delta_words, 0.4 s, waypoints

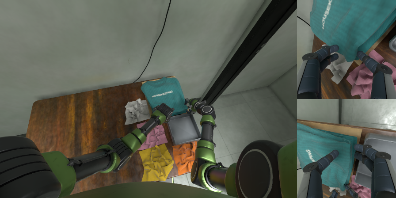R 288 908 449, -14 94 32, 37 34 -86, 36, tips 0 -27 146, 12 26 146, -12 25 146. L 71 916 413, -24 76 60, 49 63 -60, 43, tips 0 34 146, 12 -26 147, -12 -26 146. Base. Head 0 60. Camera 1008, 0 87 50, 100 0 0

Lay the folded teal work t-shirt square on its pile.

R right 24 up 72 away 26 tipnear 3 ccw 5 tipright 1 open 1t500500500i500500500m500500501 L left 44 up 81 away 1 tipnear 4 ccw 11 tipright 4 close 8t500493499i500500500m500500500 B500500500 E501500
